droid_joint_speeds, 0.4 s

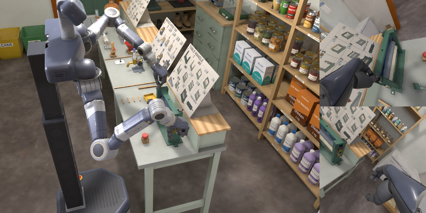R joints 82 54 -46 97 66 -95 -22, 430 -442 322, 0 0 -100, 97 26 0, 40, tips 15 20 124, 23 74 125, 6 75 125, -10 40 66, -21 39 59. L joints 40 100 -112 97 88 -30 14, 515 85 250, 2 0 -100, -68 73 -2, 0, tips 30 -52 121, 18 -46 118, 7 -43 69, -10 -41 61, -21 -40 55. Torso joints 695. Base. Camera 48 -1355 1243, 25 75 -61, 96 -29 2

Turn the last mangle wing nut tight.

[-0.01, 0.00, 0.00, -0.01, 0.00, 0.01, 0.00, 0.59, 0.000, 0.000, 0.000, 0.000, 0.000, 0.000, 0.000, 0.000, 0.000, 0.000, 0.000, 0.000, 0.000, 0.000, 0.000, -0.01, -0.01, 0.00, -0.02, 0.01, -0.01, -0.02, 0.66, -0.005, 0.034, 0.000, -0.004, -0.044, 0.004, -0.002, 0.000, 0.004, 0.000, 0.000, 0.004, 0.000, 0.000, 0.003, 0.000, 0.000, 0.000, 0.000]
